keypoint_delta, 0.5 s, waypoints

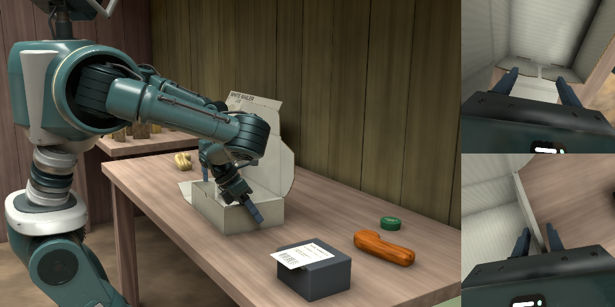R 64 504 1253, 56 82 -9, 24 -26 -93, 33. L -45 458 1502, 2 100 0, -92 1 -40, 77. Base. Camera 543, 0 25 97, 100 1 0

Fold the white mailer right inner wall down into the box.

R505527493500498493498500501 L498514502500499502492501499 B500500500
